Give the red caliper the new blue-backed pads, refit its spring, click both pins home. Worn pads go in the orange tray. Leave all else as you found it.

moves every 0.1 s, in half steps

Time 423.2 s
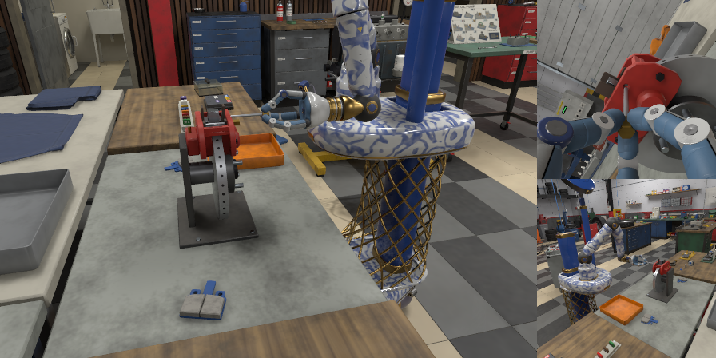C527 R501572473403500476500600500005t500490645i509504646m491507645e546494510

R519500504
hold
hold
hold
R513512499502500494500t500531477i462480461m535476463
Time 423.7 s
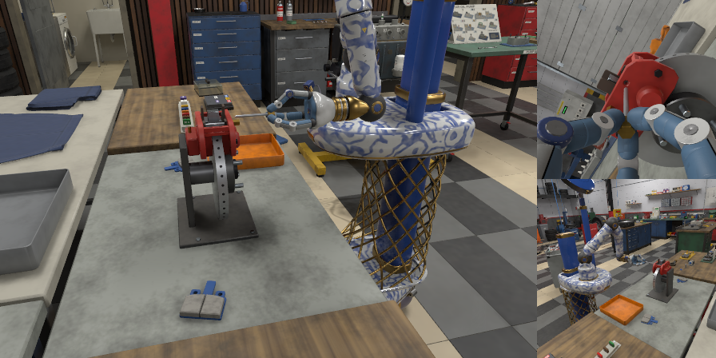C527 R504572473403500477500600500005t500490645i509504646m491507645e547495510

R530528496503500485500t500526483i466483470m530479472
R550548491507500473500t500521488i471486478m525481479e502504494
R564568489509500463500t500518489i475488481m522483482e500508493
R560582484511500456500t500517491i477489484m520485485e494512491
R545590478511500454500t500516492i479490486m518486487
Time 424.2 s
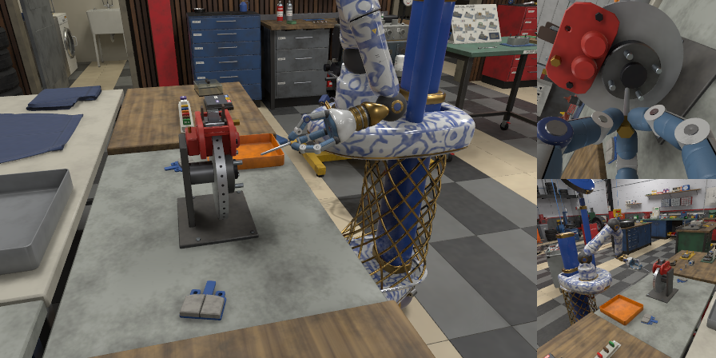C527 R519591470408532478531595508006t500489646i509505646m491506646e547497507

R515590472509500455500t500515492i480491487m517487488
R487586466510498458500t500514492i481492488m516487488
R476578468509498467500t500514493i482492489m515488489
R476568476506498475500t500513493i482493489
R483560486503498485500i483493490m515489490
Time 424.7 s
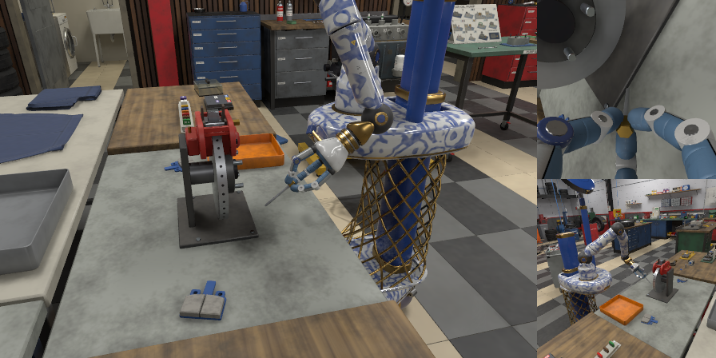C527 R516614463422560482559580514006t500488646i509505646m490506646e537504505

R493552495500498493500m514489490e477538484
R503540500
R508530503i484493490
R510526502500500500500
R512526504t500512494
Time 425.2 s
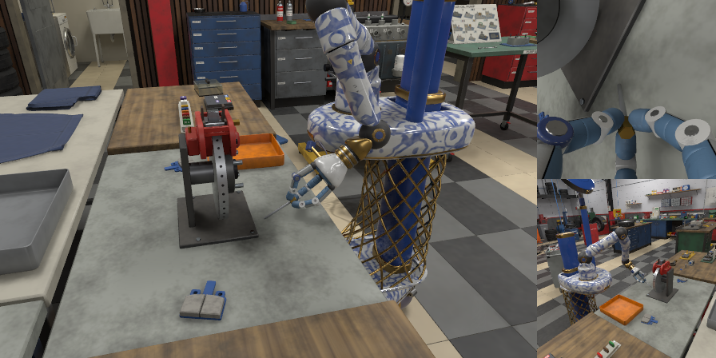C527 R518623463423561482560579514007t500489646i508506646m489506646e535513501

R512526504
R512526504
R509522501i485490490m516489490
R506516502
R504508501t500510496i485489489m517489489
